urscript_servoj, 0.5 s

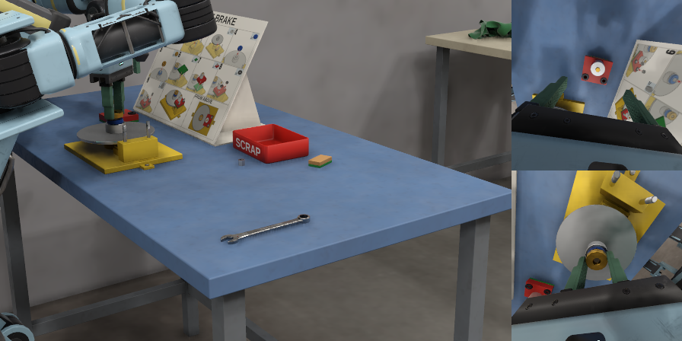R joints 131 6 -95 107 -79 83 -28, 367 52 91, -1 0 -100, -78 -63 1, 36. L joints 125 56 -84 112 97 -99 -33, 469 273 133, 0 1 -100, 100 0 0, 103. Torso joints 382. Base. Camera -326 -1636 533, 50 81 -31, 84 -54 -2
servoj([2.2905, 0.0971, -1.6557, 1.8730, -1.3759, 1.4460, -0.4941]) # right
rq_move(171) # right
servoj([2.1886, 0.9700, -1.4718, 1.9571, 1.6960, -1.7321, -0.5678]) # left
rq_move(17) # left
set_torso([0.382])
set_base([0.000, 0.000, 0.0000])

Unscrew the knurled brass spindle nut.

servoj([2.2325, 0.1013, -1.5981, 1.8773, -1.4242, 1.5091, -1.6530]) # right
rq_move(194) # right
servoj([2.1895, 0.9696, -1.4712, 1.9572, 1.6967, -1.7329, -0.5671]) # left
set_base([0.000, 0.000, -0.0001])
